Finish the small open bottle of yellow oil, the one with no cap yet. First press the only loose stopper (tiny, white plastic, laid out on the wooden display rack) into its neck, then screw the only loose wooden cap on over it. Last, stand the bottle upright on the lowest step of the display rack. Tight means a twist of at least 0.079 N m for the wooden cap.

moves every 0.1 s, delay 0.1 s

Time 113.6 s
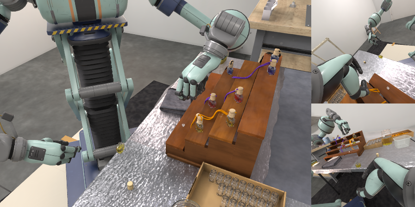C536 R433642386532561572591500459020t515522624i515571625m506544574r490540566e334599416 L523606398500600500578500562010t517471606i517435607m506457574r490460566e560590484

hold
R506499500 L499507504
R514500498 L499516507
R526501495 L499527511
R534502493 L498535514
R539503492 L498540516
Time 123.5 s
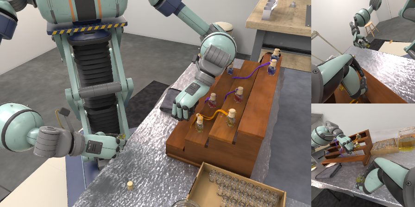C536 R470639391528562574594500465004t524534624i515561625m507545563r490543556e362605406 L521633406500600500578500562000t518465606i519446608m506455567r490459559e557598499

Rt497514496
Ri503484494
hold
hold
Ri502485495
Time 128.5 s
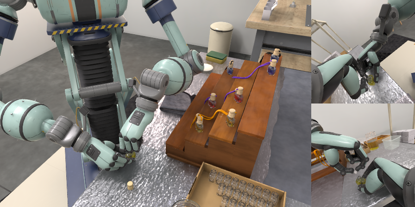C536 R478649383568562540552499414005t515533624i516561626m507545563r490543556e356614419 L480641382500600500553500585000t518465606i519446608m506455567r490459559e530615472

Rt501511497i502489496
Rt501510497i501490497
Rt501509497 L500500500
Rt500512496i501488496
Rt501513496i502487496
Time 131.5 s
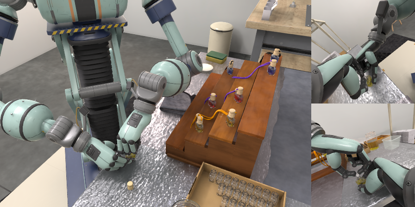C536 R478649383568562540552499414005t516533624i515561625m507545563r490543556e356614419 L479643382500600500553500585000t518465606i519447608m506455567r490459559e529615472

L499502501
L499502501
L500502501
L500502501
hold
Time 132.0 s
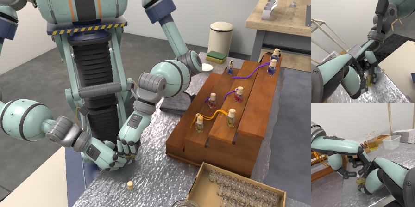C536 R478649383568562540552499414005t516533624i515561625m507545563r490543556e356614419 L479644382500600500553500585000t518465606i519446608m506455567r490459559e529616473

hold
L499498501
L499496501
L499496501
L500497501
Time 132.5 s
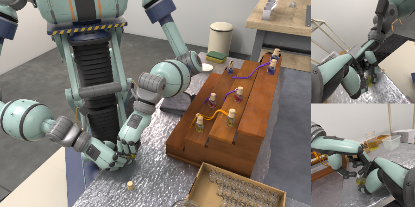C536 R478649383568562540552499414005t516533624i515561625m507545563r490543556e356614419 L478644382500600500553500585000t518465606i519447608m506455567r490459559e529616472

L500499501
L500501501
L499502501
L499502501
L500502501
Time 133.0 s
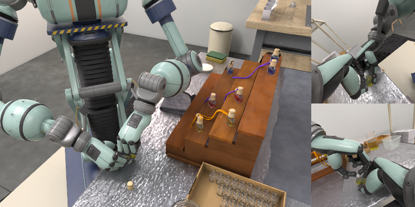C536 R478649383568562540552499414005t516533624i515561625m507545563r490543556e356614419 L478644382500600500553500585000t518465606i519447608m506455567r490459559e529616473

hold
L500501501
hold
hold
L499499501
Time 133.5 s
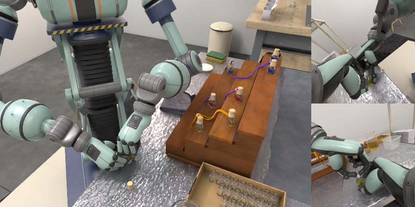C536 R478649383568562540552499414005t516533624i515561625m507545563r490543556e356614419 L478644382500600500553500585000t518465606i519447608m506455567r490459559e529616473

L499497501
L499497501t500497499i500503499
hold
Lr500500501
hold
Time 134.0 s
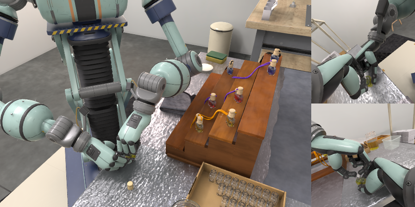C536 R478649383568562540552499414005t516533624i515561625m507545563r490543556e356614419 L478644382500600500553500585000t518465606i519447608m506455567r490459559e529616472

L500500501
L500501501
L500502501
L500502501
hold
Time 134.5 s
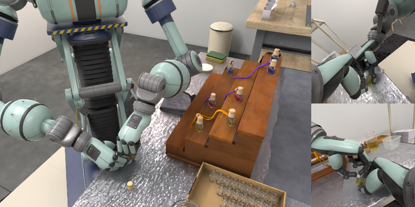C536 R478649383568562540552499414005t516533624i515561625m507545563r490543556e356614419 L478644382500600500553500585000t518465606i519447608m506455567r490459560e529616473

Lt500496498
hold
Lr500500499
hold
L499498502
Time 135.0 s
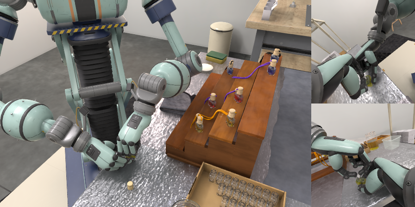C536 R478649383568562540552499414005t515533624i515561625m507545563r490543556e356614419 L478644381500600500553500585000t517465606i519447608m506455567r490459560e529616473

L499496502
L500495501
L500496501
hold
L499501501
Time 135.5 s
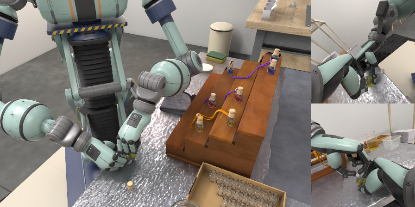C536 R478649383568562540552499414005t516533624i515561625m507545563r490543556e356614419 L478643382500600500553500585000t517465606i519447608m506455567r490459559e529615472

L499502501
L499502501
L500502501
hold
L500501501
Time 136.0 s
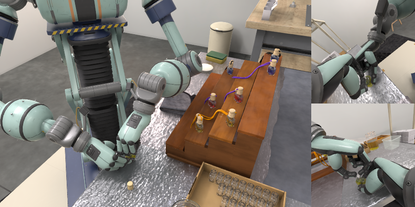C536 R478649383568562540552499414005t515533624i515561625m507545563r490543556e356614419 L478644382500600500553500585000t517465606i519447608m506455567r490459559e529616473

L500501501
hold
hold
L500499501
L500496501
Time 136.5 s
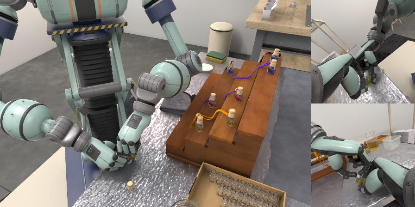C536 R478649383568562540552499414005t515533624i515561625m507545563r490543556e356614419 L478644382500600500553500585000t517465606i519447608m506455567r490459559e529616473

hold
L500497501
hold
L500499501
L500501501
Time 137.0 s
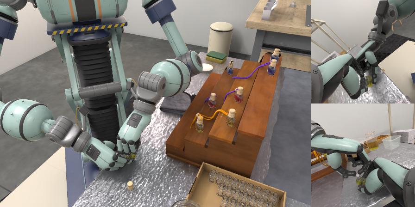C536 R478649383568562540552499414005t515533624i515561625m507545563r490543556e356614419 L478643382500600500553500585000t517465606i519447608m506455567r490459559e529615472

L500502501
L500502501
L499502501
hold
L500502501
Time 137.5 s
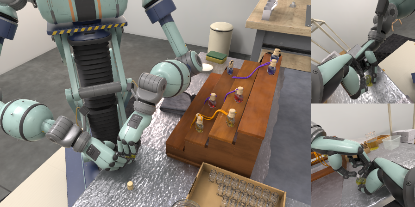C536 R478649383568562540552499414005t515533624i515561625m507545563r490543556e356614419 L478644382500600500553500585000t517465606i519447608m506455567r490459559e529616473

L500502501
L500503501
Lt501497500i501504498
hold
hold
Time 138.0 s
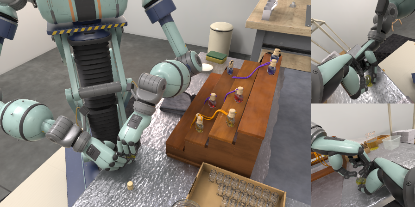C536 R478649383568562540552499414005t516533624i515561625m507545563r490543556e356614419 L478645382500600500553500585000t517464606i519446609m506455567r490459559e529616473

L500501501
hold
hold
Lt500499499i500502498
Lt500500499i500500501
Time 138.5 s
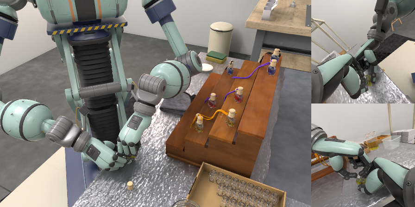C536 R478649383568562540552499414005t516533624i515561625m507545563r490543556e356614419 L478645382500600500553500585000t518465607i519446608m506455567r490459559e529616473

Lt500501500i500499500
hold
Lt500502500i500498500
Lt500502500i500498500
Lt500505501i499493500
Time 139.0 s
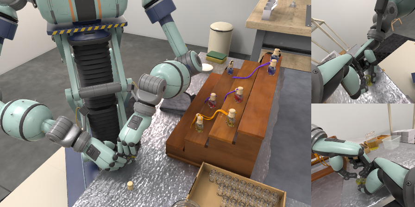C536 R478649383568561541552499414005t516533624i515561625m507545563r490543556e356614419 L479645382500600500553500585000t518466607i519446608m506455567r490459559e529616473

Lt500505500i499489500m500501504r500501503
Lt500503500i498488500m500501505r500501505
Lt500500499i498490499m500500505r500501506
Li498492500m500500504
Lt500499500
